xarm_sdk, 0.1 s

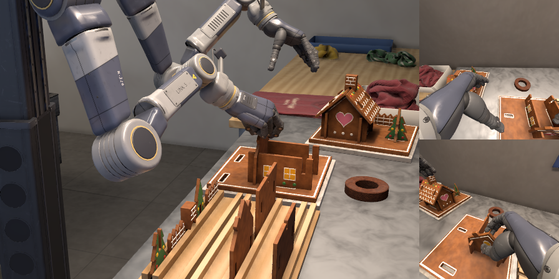R 433 81 142, 15 53 -84, 98 -17 7, 27, tips 15 26 124, 23 68 125, 6 68 125, -10 40 66, -22 39 60. L 512 281 256, 9 -50 -86, -99 -17 0, 96, tips 15 12 123, 21 -106 124, 4 -106 125, -13 -107 122, -28 -104 102. Base. Camera 414 -1183 559, -8 94 -33, 100 8 0
right.set_servo_cartesian([432.7, 80.9, 141.6, 175.5, -33.1, 82.6])
right.set_gripper_position(240)
right.move_thumb(15.4, 25.8, 124.0)
right.move_index(23.0, 68.3, 125.1)
right.move_middle(5.7, 67.5, 125.0)
right.move_ring(-9.8, 40.1, 65.9)
right.move_little(-21.5, 39.1, 59.5)
left.set_servo_cartesian([511.7, 281.0, 255.6, -180.0, -30.2, -80.1])
left.set_gripper_position(850)
left.move_thumb(15.0, 12.0, 123.1)
left.move_index(21.1, -105.6, 124.2)
left.move_middle(4.0, -106.2, 125.3)
left.move_ring(-12.6, -106.9, 121.5)
left.move_little(-28.1, -104.4, 102.2)
base.move(0.0, 0.0, 0.0)

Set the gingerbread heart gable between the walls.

right.set_servo_cartesian([432.9, 80.4, 158.0, 175.5, -33.1, 82.6])
right.set_gripper_position(254)
right.move_thumb(14.8, 24.8, 124.8)
right.move_index(22.9, 67.7, 124.9)
right.move_middle(6.2, 68.9, 125.4)
right.move_ring(-9.9, 40.6, 66.0)
right.move_little(-20.9, 39.1, 59.7)
left.set_servo_cartesian([511.8, 280.9, 255.3, -180.0, -30.2, -80.1])
base.move(-0.1, 0.1, 0.0)
